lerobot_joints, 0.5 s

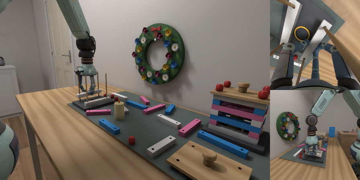R joints -26 32 106 -7 37 -60, 409 211 66, -2 -3 -100, -3 100 -3, 17, tips 0 -25 147, 8 8 144, -10 8 144. Torso joints 268. Base. Camera 53 -525 283, 67 70 -25, 73 -69 1
{"j1.pos": -26.5, "j2.pos": 31.6, "j3.pos": 106.3, "j4.pos": -7.4, "j5.pos": 36.9, "j6.pos": -59.6, "grip.pos": 12, "thumb_x.pos": 0.0, "thumb_y.pos": -25.1, "thumb_z.pos": 147.5, "index_x.pos": 8.0, "index_y.pos": 8.3, "index_z.pos": 144.4, "middle_x.pos": -9.6, "middle_y.pos": 8.3, "middle_z.pos": 144.1, "t1.pos": 268.4, "forward.pos": 0.0, "left.pos": 0.0, "turn_left.pos": 0.0}

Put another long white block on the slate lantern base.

{"j1.pos": -26.3, "j2.pos": 34.0, "j3.pos": 106.4, "j4.pos": -7.8, "j5.pos": 34.2, "j6.pos": -59.3, "grip.pos": 19, "thumb_x.pos": 0.0, "thumb_y.pos": -30.9, "thumb_z.pos": 147.8, "index_x.pos": 13.4, "index_y.pos": 11.1, "index_z.pos": 144.8, "middle_x.pos": -14.9, "middle_y.pos": 10.9, "middle_z.pos": 144.3, "t1.pos": 268.4, "forward.pos": -0.1, "left.pos": -0.2, "turn_left.pos": 0.0}
